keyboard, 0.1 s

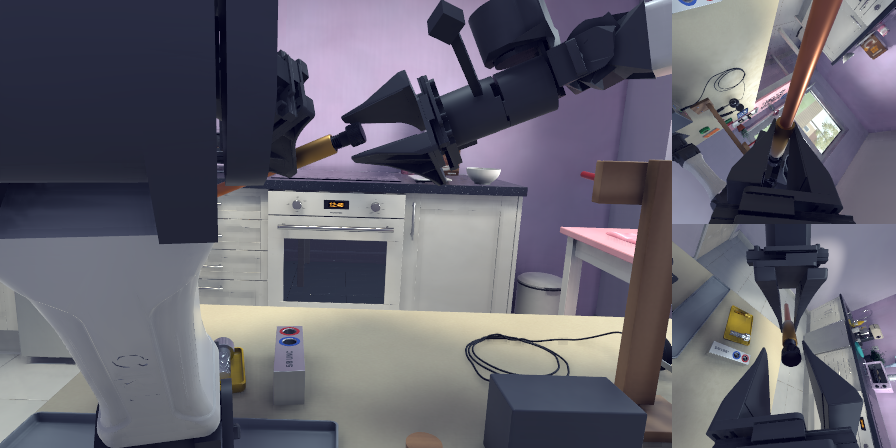R 23 -2 489, -89 39 23, -23 -83 51, 46. L -56 29 518, 66 41 63, -17 -74 65, 21. Camera 288, 1 19 98, 100 -3 0

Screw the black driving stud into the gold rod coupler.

R> d2 w1 i9 q4 l2 L> x10
